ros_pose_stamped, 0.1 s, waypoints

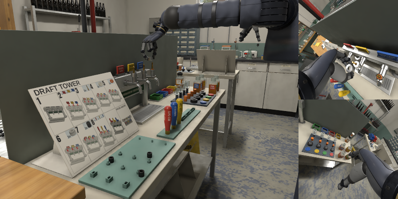R 420 -380 1226, 0 0 -100, 100 0 0, 96, tips 15 -12 123, 21 106 124, 4 106 125, -13 107 122, -28 104 102. L 644 260 1140, -1 0 -100, -20 -98 0, 25, tips 15 -25 124, 24 -64 125, 6 -65 125, -10 -43 56, -22 -42 51. Base. Camera -282 1060 1233, 73 -63 -26, -65 -76 0
right_pose: {position: {x: 0.4200, y: -0.3795, z: 1.2256}, orientation: {x: 0.707, y: 0.707, z: 0.000, w: 0.000}}
right_gripper: {position: 0.0960}
right_thumb: {thumb_x: 0.0150, thumb_y: -0.0120, thumb_z: 0.1231}
right_index: {index_x: 0.0211, index_y: 0.1056, index_z: 0.1242}
right_middle: {middle_x: 0.0040, middle_y: 0.1063, middle_z: 0.1253}
right_ring: {ring_x: -0.0125, ring_y: 0.1067, ring_z: 0.1216}
right_little: {little_x: -0.0281, little_y: 0.1044, little_z: 0.1022}
left_pose: {position: {x: 0.6439, y: 0.2599, z: 1.1397}, orientation: {x: -0.995, y: 0.102, z: 0.004, w: 0.001}}
left_gripper: {position: 0.0247}
left_thumb: {thumb_x: 0.0151, thumb_y: -0.0248, thumb_z: 0.1242}
left_index: {index_x: 0.0242, index_y: -0.0638, index_z: 0.1250}
left_middle: {middle_x: 0.0059, middle_y: -0.0653, middle_z: 0.1247}
left_ring: {ring_x: -0.0101, ring_y: -0.0427, ring_z: 0.0558}
left_little: {little_x: -0.0219, little_y: -0.0420, little_z: 0.0511}
base: {forward: 0.0000, left: 0.0000, turn_left: 0.000}

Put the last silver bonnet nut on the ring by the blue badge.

right_pose: {position: {x: 0.4199, y: -0.3790, z: 1.2264}, orientation: {x: 0.707, y: 0.707, z: 0.000, w: 0.000}}
left_pose: {position: {x: 0.6939, y: 0.1983, z: 1.1337}, orientation: {x: -0.997, y: 0.071, z: 0.000, w: 0.001}}
left_gripper: {position: 0.0100}
left_thumb: {thumb_x: 0.0163, thumb_y: -0.0378, thumb_z: 0.1212}
left_index: {index_x: 0.0226, index_y: -0.0553, index_z: 0.1223}
left_middle: {middle_x: 0.0059, middle_y: -0.0603, middle_z: 0.1225}
left_ring: {ring_x: -0.0103, ring_y: -0.0429, ring_z: 0.0555}
left_little: {little_x: -0.0214, little_y: -0.0416, little_z: 0.0513}
base: {forward: 0.0000, left: 0.0001, turn_left: 0.000}
